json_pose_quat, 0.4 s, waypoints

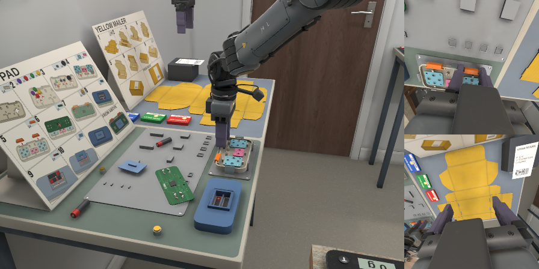R 370 -268 257, 0 0 -100, 0 -100 0, 94. L 152 130 31, 0 0 -100, -2 -100 0, 37. Base. Camera 9 964 470, 21 -87 -45, -97 -24 0
{"right": {"position": [0.370, -0.268, 0.257], "rotation": [0.000, 1.000, 0.000, 0.000], "gripper": 0.094}, "left": {"position": [0.152, 0.130, 0.031], "rotation": [0.001, 1.000, -0.008, -0.001], "gripper": 0.037}, "base": [0.000, 0.000, 0.000]}

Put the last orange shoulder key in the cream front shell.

{"left": {"rotation": [0.006, 1.000, -0.004, -0.003], "gripper": 0.052}}
